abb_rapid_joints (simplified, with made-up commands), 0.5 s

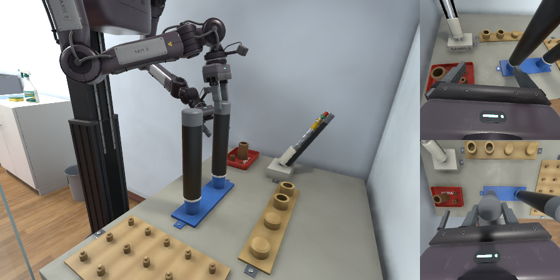R joints 9 5 -33 104 8 -100 33, 463 -56 302, 19 -2 -98, -14 -99 0, 53. L joints -25 16 -23 99 0 -15 5, 419 85 170, 75 -34 -57, -41 -91 0, 110. Torso joints 928. Base. Camera 617 -699 420, -27 90 -34, 96 29 3
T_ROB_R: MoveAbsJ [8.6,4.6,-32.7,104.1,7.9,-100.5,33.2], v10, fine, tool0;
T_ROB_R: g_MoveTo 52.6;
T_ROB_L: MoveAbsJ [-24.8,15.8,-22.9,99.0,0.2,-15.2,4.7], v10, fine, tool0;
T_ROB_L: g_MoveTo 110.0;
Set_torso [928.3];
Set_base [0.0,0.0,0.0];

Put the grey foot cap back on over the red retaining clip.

T_ROB_R: MoveAbsJ [8.4,3.9,-31.9,104.0,7.7,-101.6,32.5], v10, fine, tool0;
T_ROB_R: g_MoveTo 42.9;
T_ROB_L: MoveAbsJ [-24.9,15.8,-22.9,99.2,0.3,-15.3,4.7], v10, fine, tool0;
Set_base [-0.1,0.0,0.0];
